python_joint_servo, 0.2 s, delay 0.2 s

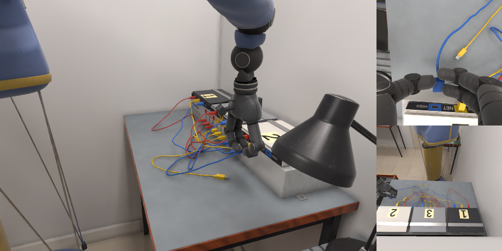R joints 79 96 -98 115 -69 -8 42, 461 -691 129, 7 1 -100, 42 91 4, 6, tips 0 -18 159, 15 6 161, -15 16 161. Torso joints 864. Camera -112 -1038 464, 66 66 -36, 70 -71 -1
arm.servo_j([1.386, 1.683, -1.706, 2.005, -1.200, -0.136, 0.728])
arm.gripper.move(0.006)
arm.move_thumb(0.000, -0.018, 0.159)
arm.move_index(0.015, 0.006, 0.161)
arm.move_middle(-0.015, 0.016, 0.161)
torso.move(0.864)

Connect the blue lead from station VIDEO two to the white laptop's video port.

arm.servo_j([1.373, 1.653, -1.707, 1.958, -1.182, -0.134, 0.710])
arm.gripper.move(0.000)
arm.move_thumb(0.000, 0.007, 0.141)
arm.move_index(0.015, -0.016, 0.145)
arm.move_middle(-0.015, -0.007, 0.147)
